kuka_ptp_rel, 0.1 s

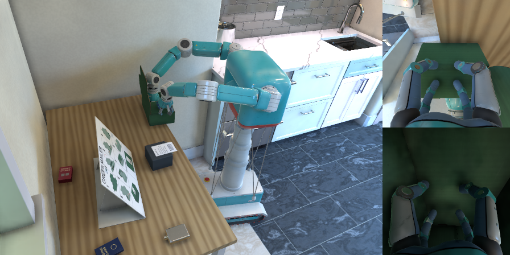R joints 90 35 -107 64 119 -55 -107, 565 -161 820, 0 18 -98, -79 60 11, 74, tips 0 -50 123, 40 0 123, 0 37 123, -38 0 123. L joints 103 24 -106 74 -54 41 108, 510 -45 903, 5 -41 -91, 61 74 -29, 46, tips 0 29 123, 29 0 123, 0 -30 123, -30 0 123. Torso joints 421. Base. Camera 671 1332 1870, -19 -77 -62, -98 18 7

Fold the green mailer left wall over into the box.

R: PTP_REL {A1 -0.26, A2 -0.29, A3 0.26, A4 -0.72, A5 0.23, A6 -0.63, A7 -0.83}
R: GRIP(55.7)
R: SET_thumb({thumb_x 0.0, thumb_y 3.1, thumb_z -0.3})
L: PTP_REL {A1 0.02, A2 0.05, A3 -0.01, A4 0.07, A5 0.00, A6 -0.02, A7 0.01}
L: GRIP(46.1)
